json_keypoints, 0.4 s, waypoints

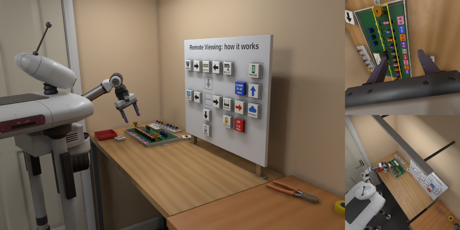R 643 102 149, 32 -9 -94, -92 18 -34, 68. Base. Camera -317 -1136 523, 70 68 -23, 69 -72 -3
{"arm": {"points": [603.9, 113.2, 261.6, 683.4, 94.0, 163.3, 602.2, 110.0, 133.8]}, "base": [0.0, 0.0, 0.000]}

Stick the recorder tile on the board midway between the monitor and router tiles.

{"arm": {"points": [622.5, 205.0, 172.3, 666.7, 198.5, 52.6, 580.1, 213.3, 52.0]}, "base": [-0.2, 0.1, 0.000]}
